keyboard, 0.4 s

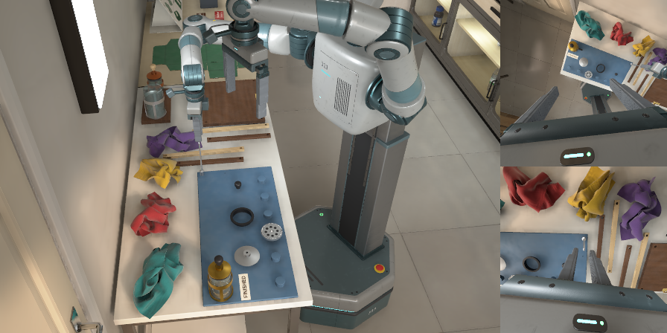R -202 1169 1480, 0 100 0, 2 0 100, 28. L -19 730 1067, 0 100 0, -56 0 83, 128. Base. Camera 1377, -1 67 74, 100 1 0

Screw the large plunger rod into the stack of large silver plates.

R> a1 f44 w1
